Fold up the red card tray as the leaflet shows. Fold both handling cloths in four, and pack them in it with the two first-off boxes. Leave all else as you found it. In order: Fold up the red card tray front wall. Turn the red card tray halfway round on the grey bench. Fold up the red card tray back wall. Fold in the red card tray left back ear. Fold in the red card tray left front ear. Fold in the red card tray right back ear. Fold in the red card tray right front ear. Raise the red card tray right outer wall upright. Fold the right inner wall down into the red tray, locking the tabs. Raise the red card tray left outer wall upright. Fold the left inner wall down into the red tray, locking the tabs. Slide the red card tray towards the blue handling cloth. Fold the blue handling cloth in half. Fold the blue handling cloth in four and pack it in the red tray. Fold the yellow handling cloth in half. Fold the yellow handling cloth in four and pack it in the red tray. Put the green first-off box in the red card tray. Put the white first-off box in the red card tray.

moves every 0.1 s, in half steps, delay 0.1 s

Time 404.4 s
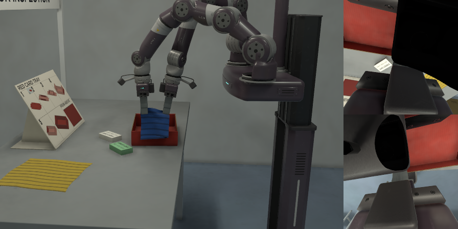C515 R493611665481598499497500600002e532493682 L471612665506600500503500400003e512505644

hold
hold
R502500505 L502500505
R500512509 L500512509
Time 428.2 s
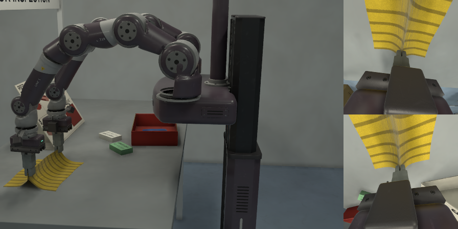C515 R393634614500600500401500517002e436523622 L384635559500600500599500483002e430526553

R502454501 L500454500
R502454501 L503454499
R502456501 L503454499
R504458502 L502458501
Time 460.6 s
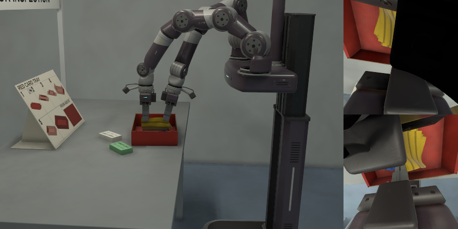C515 R493626691476597500498499600003e540513714 L471627690500600501502501400002e513516676

R502516472497498501500 L504516471
R503514475 L503514475497500501500
R503512479 L503512479
R503506488500500500500 L502506490
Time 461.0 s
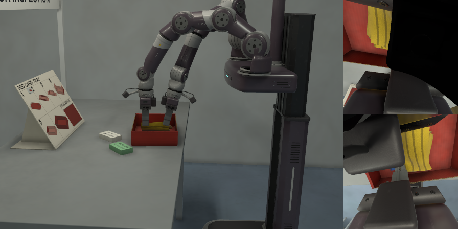C515 R493630685476597499498500600003e539517711 L471631684500600500502500400002e512518673

L501500498500500500500
hold
hold
hold
hold
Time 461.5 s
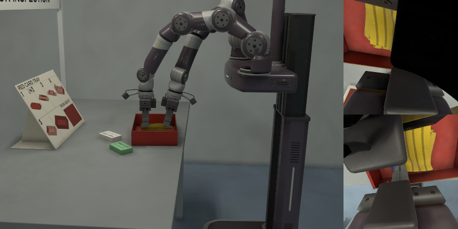C515 R493631684476597499498500600003e539518710 L471632684500600500502500400002e511518672

R501504494 L502504495
R501510489 L502510490
R501516487 L502516486
R502518486 L500518485
R504520486 L502520486
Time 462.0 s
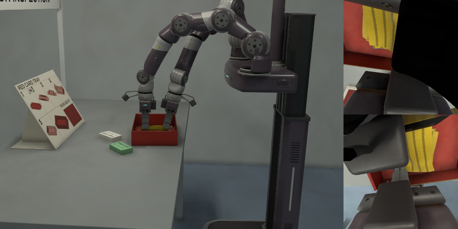C515 R493633682476597500498500600003e539521708 L471634682500600500502500400002e511520671

R503520488 L502520490
R501520492 L501520492
R501520492 L501520492
R501518494 L501518494
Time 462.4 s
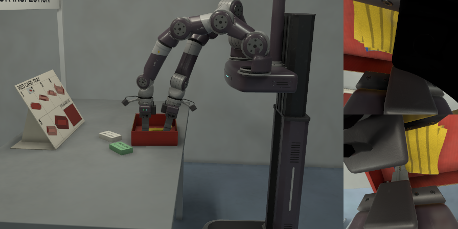C515 R493638680476597500498500600003e538525706 L471639679500600500502500400002e510524670

R502516496 L502516495
hold
R504504502500500500506
hold
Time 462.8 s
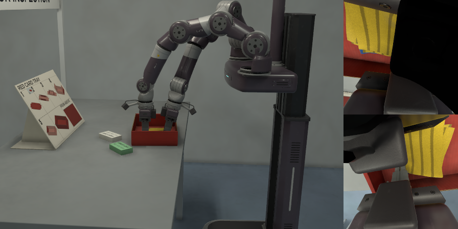C515 R493641678476597499498500600003e538528705 L471642678500600500502500400002e509527669

L502500501
hold
hold
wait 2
R505502504500500500521 L501496503500500500522
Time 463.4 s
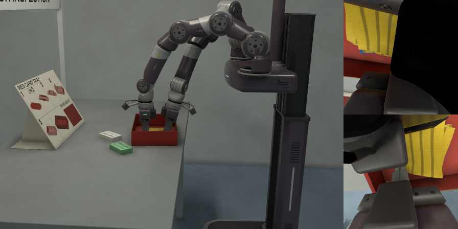C515 R493641678476597499498501600003e538528705 L471642678500600500502500400002e509527669

R505498504
L502496501
R504498502 L503496499
R502498495 L501496494
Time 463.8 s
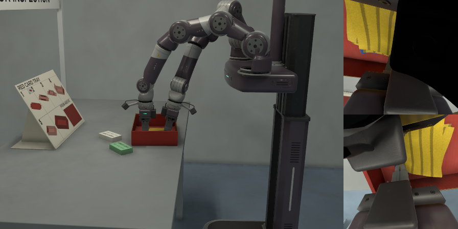C515 R493640678476597499498501600003e538528706 L471642678500600500502500400024e509526669

R503500488 L501496487
R502498481 L502496481
R503498479 L501494478
R501496478 L502494477
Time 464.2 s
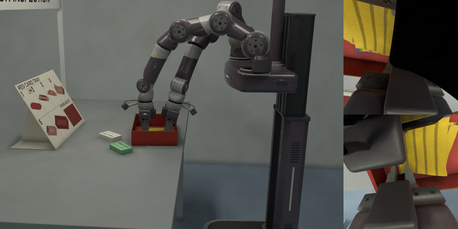C515 R493640675476597499498500600024e538529704 L471641675500600500502500400024e509526667

R502494481 L503494479
R501484487 L503486488
R502470496500500500500 L502472496
R502456505 L502456505
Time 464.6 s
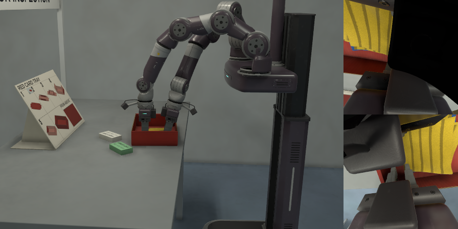C515 R493638672476597499498500600024e539528702 L471639671500600500502500400024e509524665

R503444512 L503444512
R501436518 L502436519
R501436522 L501436522
R501442527 L501442527
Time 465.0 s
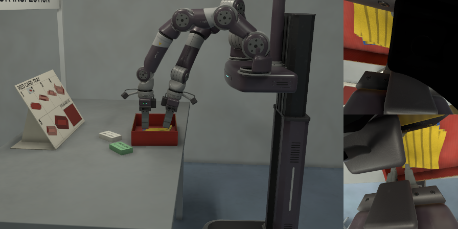C515 R493626674476597499498501600024e540519705 L471627674499600500502500400024e511515665

R501450527 L501448527
R503464523 L503462523
R502476519 L501476516
L500488509
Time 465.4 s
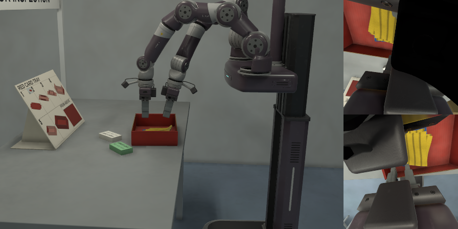C515 R493617679476597499498501600024e542509709 L471618679500600500502500400024e514507668

R501496503
L502498501
R502498501
R503498503500500500522 L503500499500500500522
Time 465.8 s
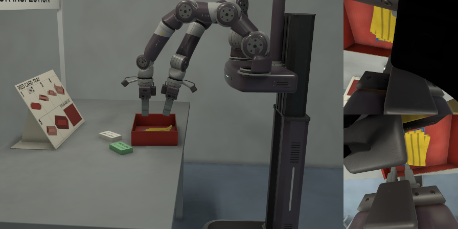C515 R493616680476597499498500600024e542508710 L471617679500600500502500400024e515506668

R500502515501500498500 L499506497
R494508528500500496500 L496512494
R492510538500500496500 L493518492
R492512542501500494500 L491520491
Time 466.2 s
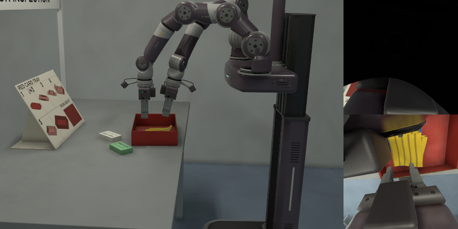C515 R492618684478598499498500600046e541508711 L470619678500600500502500400046e514508668

R492512547501500494500 L490522489
R490512550501500494500 L490522489
R488514551501500494500 L492526490
R488516551501500492500 L491528491
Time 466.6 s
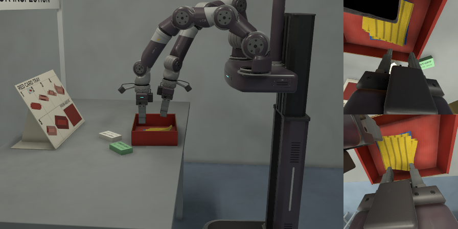C515 R490620694483598499498500600046e537509716 L468624676500600500502500400046e512513667

R482520549502500490500 L491530491
R476524544502500490500 L493530492
R470526537503500488500 L494530495
R469528534505502489500 L497530497
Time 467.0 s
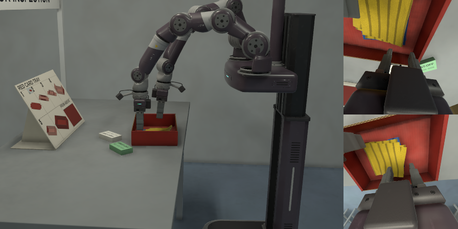C515 R485626704490600501497499600046e530512721 L466631674500600500502500400046e509519666

R471528531505502489500 L498528499
R471528529504500491500 L498528499
R478530523503500493500 L500528500
R486534516502500496500 L503526499
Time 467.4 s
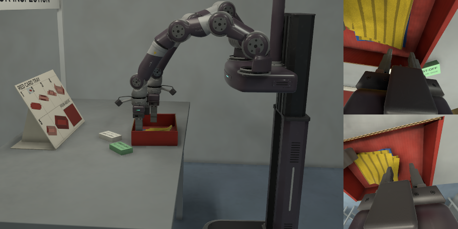C515 R478632710499600504498496600046e523521723 L465638674500600500502500400046e508525666

R495534506e492542503 L503522499e496514498
R499532502 L503518499
R502518501 L502508501
hold
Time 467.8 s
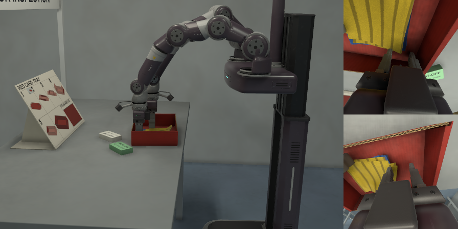C515 R476639711500600504498496600046e520529724 L465643674500600500502500400046e506529666

L502500501
R503498499
hold
R502500501
R502500510 L503500499
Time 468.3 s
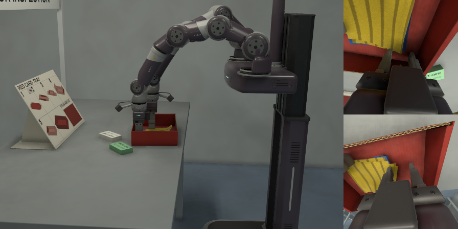C515 R476640711500600504498496600046e520529724 L465643674500600500502500400046e506530666

R501500516 L503502499
R501506512 L502504501
R502512505 L502504501
R502514501
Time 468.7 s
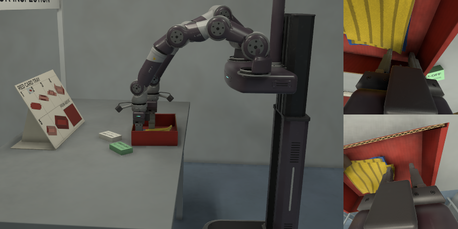C515 R476640714500600504498496600046e520530725 L465644674500600500502500400046e506531666

R502514501 L502500501
R502510501 L502500501
R502508501
hold
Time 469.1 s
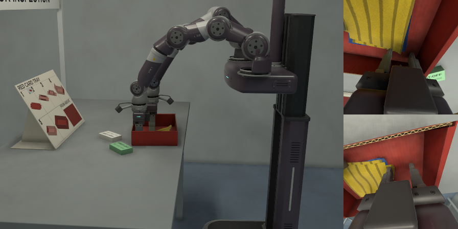C515 R476644714500600504498496600046e519533725 L465644674500600500502500400046e506531666

hold
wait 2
R500502500
R496502498 L503502499
R495502498
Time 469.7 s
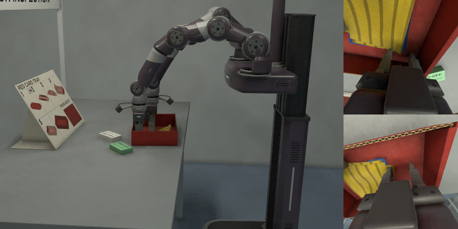C515 R476644714500600504498496600046e519533725 L465644674500600500502500400046e506531666

R495502496
R494502495
R493502497
R493502497
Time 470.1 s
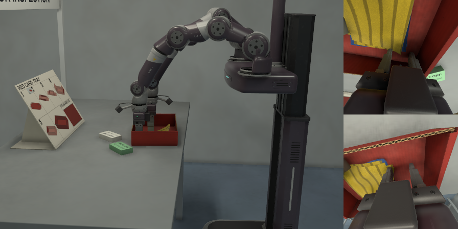C515 R475644713500600504498496600046e518534725 L465644674500600500502500400046e506531666

R495502498
hold
hold
hold
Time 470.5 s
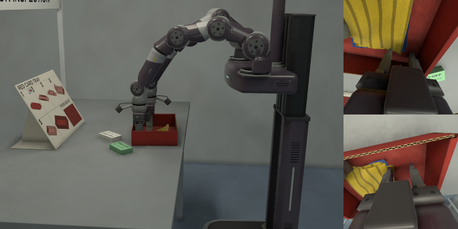C515 R473644712500600504497496600046e518535724 L465644674500600500502500400046e506531666

R499496502
R500488504
R500480504
R502472505 L502500501
R502464505 L502494501
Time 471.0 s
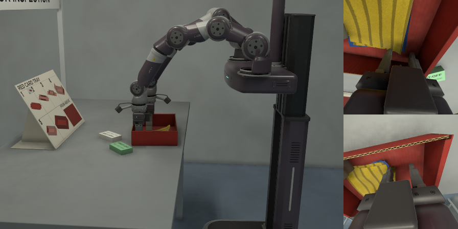C515 R473642713500600504498496600046e518533725 L465644674500600500502500400046e506531666

R502460505 L503484499
R501456503498498499500 L503470499
R500456500496494498500 L503460499
R500456500496492498500 L504452502
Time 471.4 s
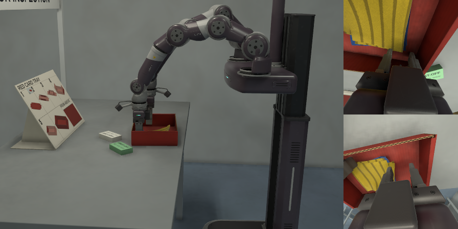C515 R473634714500600504497496600046e519526726 L465641674500600500502500400046e507528666

R499458502496490500500 L504450502
R497466501496486500500 L504448500
R497478501498482499500 L504450500500496500500
R497486501498476499500 L505460498500490500500
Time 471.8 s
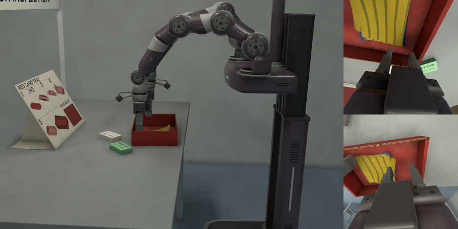C515 R472626714500600500489500599046e521519727 L465631674500600500502500400046e509519666

R496492500500476500500 L506474496500484500500
R498496499500484500500 L503486497
hold
hold
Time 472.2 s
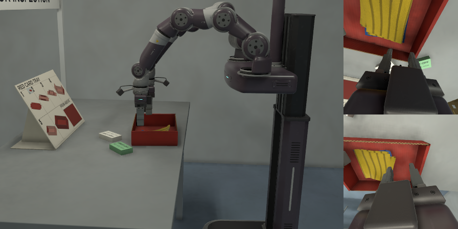C515 R471624714500600500474500597046e520519728 L466625673499600500510500401046e510514665

hold
R497496501500488500532 L506496496500486500532
R496494500500474500500 L508492493500474500500
R496494500500470500500 L508492493500470500500
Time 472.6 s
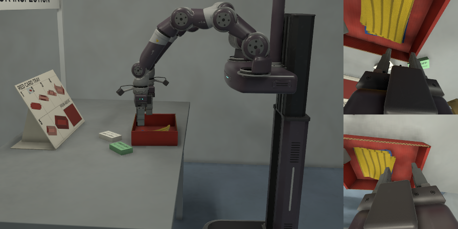C515 R471623714500600500468500595073e520519728 L466625673500600500517500401067e510514665

R496494500500468500500 L508492493500468500500
R494494499500468500500 L508490493500468500500
R494494499500468500500 L508490493500468500500
R494494499500466500500 L508492493500466500500
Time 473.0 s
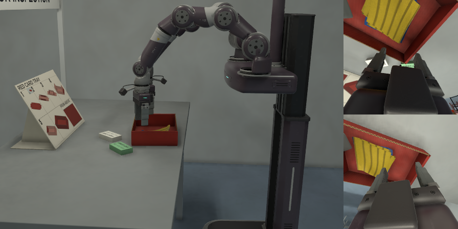C515 R469623714500600500446500584078e520519728 L468623671500600500540500408078e511511664

R494492499500466500500 L508490493500466500500
R494492499500464500500 L509490491500464500500
R494492499500464500500 L510492492501464498500
R494494499500464500500 L510492493501464498500
